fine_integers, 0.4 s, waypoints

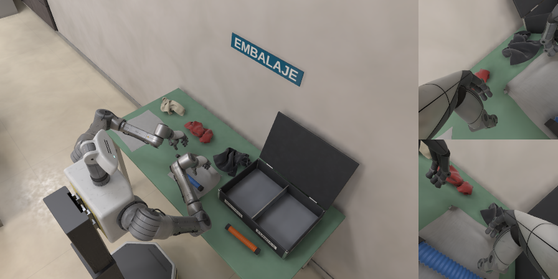R 614 28 94, 1 0 -100, 100 4 1, 59, tips 12 13 134, 25 88 135, 7 88 135, -11 89 131. L 642 242 103, 0 0 -100, -100 9 0, 41, tips 14 -22 134, 25 -79 135, 7 -80 135, -11 -80 131. Base. Camera -128 -791 1603, 47 47 -75, 73 -69 2
61415,2803,9415,21742,22641,95,5897,1247,1329,13397,2469,8844,13537,667,8846,13541,-1141,8913,13144,64157,24163,10315,-21172,23144,22,4136,1387,-2185,13387,2512,-7900,13496,672,-7982,13526,-1140,-8017,13138,0,0,0

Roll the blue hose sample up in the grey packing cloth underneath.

54125,6109,9744,21236,23096,39,5926,1208,1317,13393,2466,8864,13538,664,8858,13540,-1137,8932,13145,59124,29115,14325,-21176,23155,6,4143,1431,-2207,13392,2509,-7906,13494,669,-7939,13523,-1137,-7973,13134,-9,0,1
